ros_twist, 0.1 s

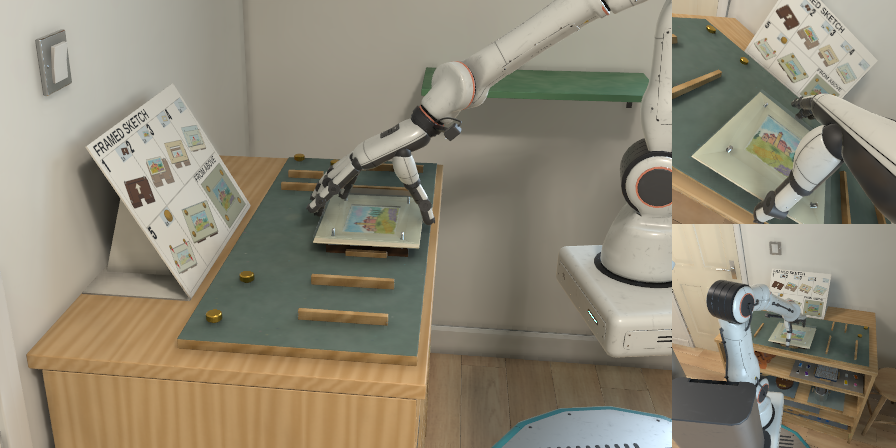R 539 -118 55, 5 -1 -100, 99 -13 5, 136, tips 22 -32 167, 35 189 154, 4 177 173, -22 188 155, -39 133 153. Base. Camera 709 1332 664, -6 -92 -39, -100 7 -1

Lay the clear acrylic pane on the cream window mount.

twist: {linear: {x: -0.001, y: -0.005, z: -0.024}, angular: {x: 0.00, y: 0.00, z: 0.00}}
gripper: {position: 0.136}
thumb: {thumb_x: 0.000, thumb_y: 0.000, thumb_z: 0.000}
index: {index_x: 0.000, index_y: 0.000, index_z: 0.000}
middle: {middle_x: 0.000, middle_y: 0.000, middle_z: 0.000}
ring: {ring_x: 0.000, ring_y: 0.000, ring_z: 0.000}
little: {little_x: 0.000, little_y: 0.000, little_z: 0.000}
cmd_vel: {linear: {x: 0.000, y: 0.000}, angular: {z: 0.00}}
